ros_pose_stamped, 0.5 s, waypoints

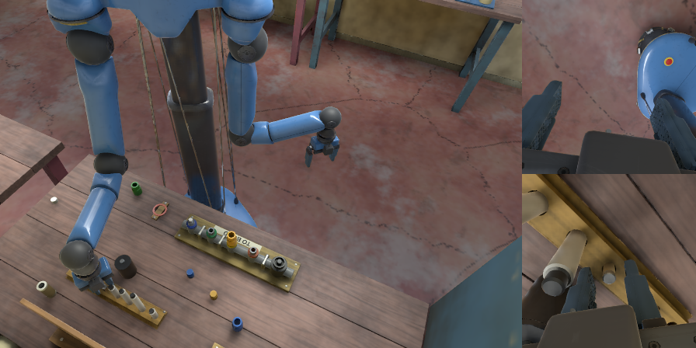R 557 -250 42, 0 0 -100, 47 -88 0, 32. L 105 500 80, 0 0 -100, 26 -97 0, 94. Base. Camera 986 176 1135, -61 7 -79, 7 100 3
right_pose: {position: {x: 0.5573, y: -0.2503, z: 0.0419}, orientation: {x: 0.970, y: 0.242, z: -0.001, w: 0.002}}
right_gripper: {position: 0.0324}
left_pose: {position: {x: 0.1054, y: 0.5001, z: 0.0799}, orientation: {x: -0.991, y: -0.132, z: -0.001, w: 0.001}}
left_gripper: {position: 0.0940}
base: {forward: 0.0000, left: 0.0000, turn_left: 0.000}

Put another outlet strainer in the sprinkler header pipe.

right_pose: {position: {x: 0.5573, y: -0.2500, z: 0.0414}, orientation: {x: 0.970, y: 0.241, z: -0.002, w: -0.001}}
right_gripper: {position: 0.0093}
left_pose: {position: {x: 0.1052, y: 0.5001, z: 0.0799}, orientation: {x: -0.991, y: -0.132, z: -0.001, w: 0.001}}
base: {forward: -0.0001, left: 0.0007, turn_left: 0.000}
